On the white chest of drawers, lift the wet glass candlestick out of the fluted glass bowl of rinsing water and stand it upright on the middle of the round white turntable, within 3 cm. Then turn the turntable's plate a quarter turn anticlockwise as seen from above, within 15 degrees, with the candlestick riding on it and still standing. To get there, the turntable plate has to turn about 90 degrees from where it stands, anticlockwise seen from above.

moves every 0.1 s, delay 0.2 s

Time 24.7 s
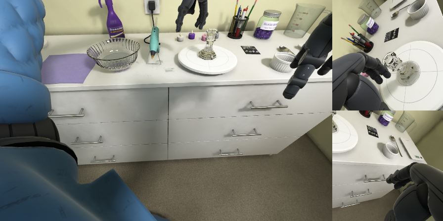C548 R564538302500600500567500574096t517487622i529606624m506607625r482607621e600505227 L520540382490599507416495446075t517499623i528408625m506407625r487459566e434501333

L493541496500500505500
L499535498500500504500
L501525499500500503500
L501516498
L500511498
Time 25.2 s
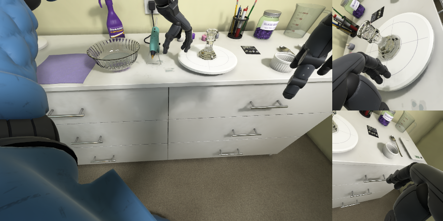C548 R564538302500600500567500574096t517487622i529606624m506607625r482607621e600505227 L512560380480598507417487446075t517499623i528408625m506407625r487459566e428507334

L499507498e503507504
hold
hold
hold
L500502497i500499500
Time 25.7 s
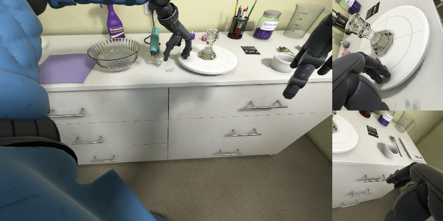C548 R564538302500600500567500574096t517487622i529606624m506607625r482607621e600505227 L512565380480598507417487446075t517499623i528408625m506407625r487459566e428509336

L501502494
L502502491i500498500
L504502488
L507502484
L510502481i500497500
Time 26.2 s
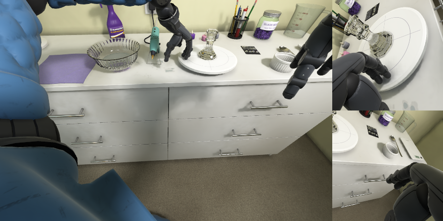C548 R564538302500600500567500574096t517487622i529606624m506607625r482607621e600505227 L513565378481598507417488446075t517499623i528409625m506407625r487459566e428509336

L516502478
L521502477
L526502479i500497500
L529502482
L530502486i500497500
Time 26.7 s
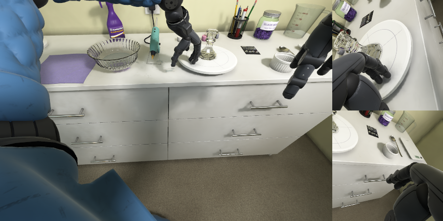C548 R564538303500600500567500574096t517487622i529606624m506607625r482607621e600505227 L520565368481598507417488446075t517499623i528408625m506407625r487459566e433505335

L530502491
L527502495e532501503
L523502498i500501500e526508505
L517502499e521510505
L513502500i500503501e518507503
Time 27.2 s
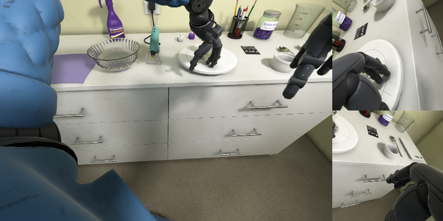C548 R564538303500600500567500574096t517487622i529606624m506607625r482607621e600505227 L536565362480598507417487446077t517499623i528404624m506407625r487459566e448501336

L509502500i500503501e515505502
L505502499i500504501
hold
Li500503500
L500502498
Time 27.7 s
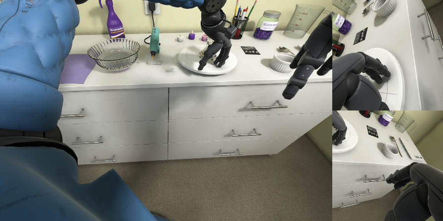C548 R564538303500600500567500574096t517487622i529606624m506607625r482607621e600505227 L543566363481598507417487446076t517499623i528406625m506407625r487459566e455504337

hold
Lt500501500i500499500m500498500
L499495498t500507500i501492500m500493500
L498486498499501500500t500512499i501486499m500488500
L495472501499500497500t501511498i501487498m500488500
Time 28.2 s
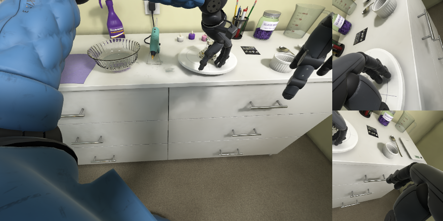C548 R564538303500600500567500574096t517487622i529606623m506607625r482607621e600505227 L544566363481598507417488446075t517500623i528409625m506407625r487459566e455504337

L489462503498500495500
L479461508498500494500i500499500
L469465513498499493500t500501500
L462472516497499494500
L458477517498500494500
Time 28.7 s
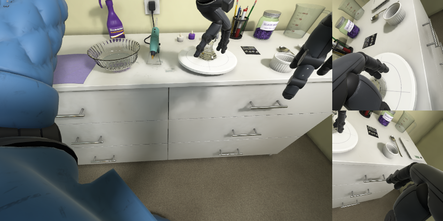C548 R564538302500600500567500574096t517487622i529606624m506607625r482607621e600505227 L539552365487599505416491447096t517512622i529394623m506393625r487459566e447501335

L460481516498500495500e469515500
L465484514498500496500
L475488511499500497500
L483490506500500498500
L492494502500499499500
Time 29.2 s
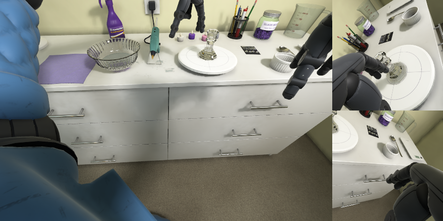C548 R564538302500600500567500574096t517487622i529606624m506607625r482607621e600505227 L518540375498600500416498446096t517513622i529394624m506393625r487459566e427507334

hold
L500499499500500500500
hold
hold
hold
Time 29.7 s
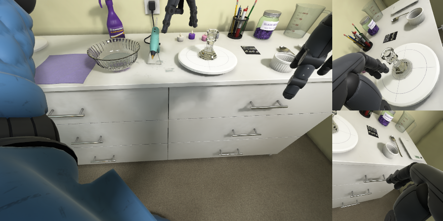C548 R564538302500600500567500574096t517487622i529606624m506607625r482607621e600505227 L514538377500600500416500446096t517513622i529394624m506393625r487459566e423508334

hold
hold
hold
hold
hold
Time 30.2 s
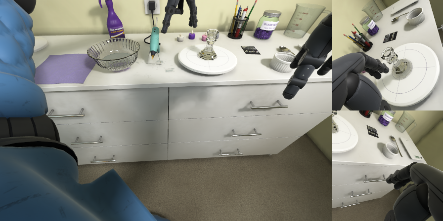C548 R564538302500600500567500574096t517487622i529606624m506607625r482607621e600505227 L513538377500600500416500446096t517513622i529394624m506393625r487459566e423508334

hold
hold
hold
hold
hold
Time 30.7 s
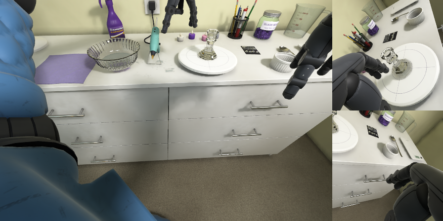C548 R564538302500600500567500574096t517487622i529606624m506607625r482607621e600505227 L514538377500600500416500446096t517513622i529394624m506393625r487459566e423508334

hold
hold
hold
hold
hold
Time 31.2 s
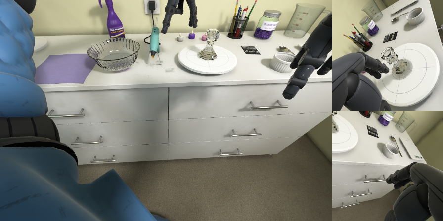C548 R564538302500600500567500574096t517487622i529606624m506607625r482607621e600505227 L514538377500600500416500446096t517513622i529394624m506393625r487459566e423508334

done
